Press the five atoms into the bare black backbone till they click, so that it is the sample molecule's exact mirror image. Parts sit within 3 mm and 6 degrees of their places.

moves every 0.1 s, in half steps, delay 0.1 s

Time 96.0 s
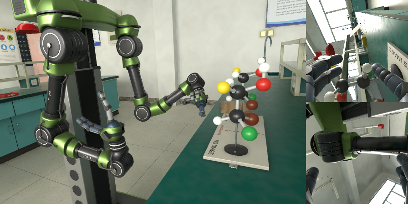C514 R441544423436427525432568527126t500425646i512574647m488574647e388572444 L546557452473504404531595495049t500533645i512468646m488467647e482580527

done
